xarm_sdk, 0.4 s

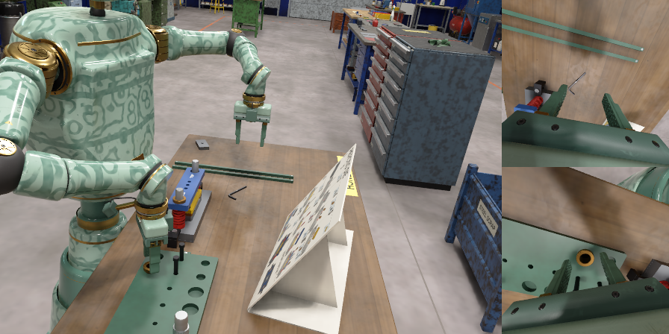R 346 -254 45, 0 -1 -100, -69 72 0, 54. L 382 269 164, 1 -1 -100, 97 25 0, 66. Base. Camera 786 -957 663, -28 87 -42, 94 34 9
right.set_servo_cartesian([346.4, -253.6, 45.2, -179.8, -0.4, -136.1])
right.set_gripper_position(416)
left.set_servo_cartesian([381.8, 269.0, 164.0, 179.8, 0.8, 104.3])
left.set_gripper_position(507)
base.move(0.0, 0.0, 0.0)

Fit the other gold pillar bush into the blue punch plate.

right.set_servo_cartesian([345.5, -253.5, 32.3, -179.9, -0.2, -136.1])
left.set_servo_cartesian([381.9, 269.0, 164.0, 179.8, 0.8, 104.3])
base.move(0.1, 0.0, 0.0)
